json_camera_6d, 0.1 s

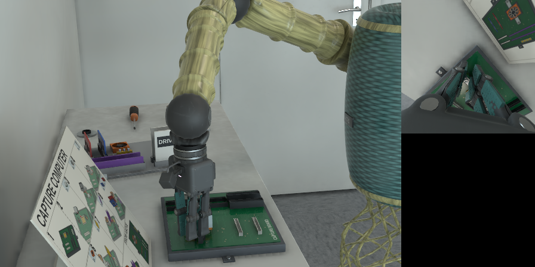R -15 186 1255, 3 95 31, -60 -23 77, 15. Camera 626, -3 -95 -31
{"arm": {"position": [-0.015, 0.186, 1.255], "rotation": [-0.801, 0.213, -0.560, -0.598, -0.232, 0.768], "gripper": 0.015}}

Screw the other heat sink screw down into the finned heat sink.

{"arm": {"position": [-0.009, 0.186, 1.250], "rotation": [-0.427, 0.294, -0.855, -0.904, -0.104, 0.415], "gripper": 0.015}}
